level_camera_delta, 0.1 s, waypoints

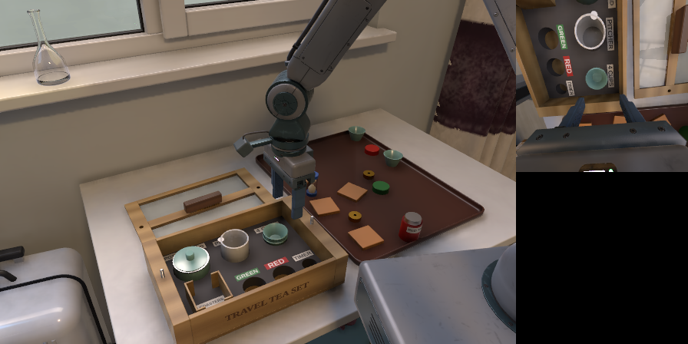R 50 487 636, 0 100 1, -45 0 89, 64. Base. Camera 594, -1 55 84, 100 1 0

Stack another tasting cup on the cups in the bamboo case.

R558501557499499501500 B500500500
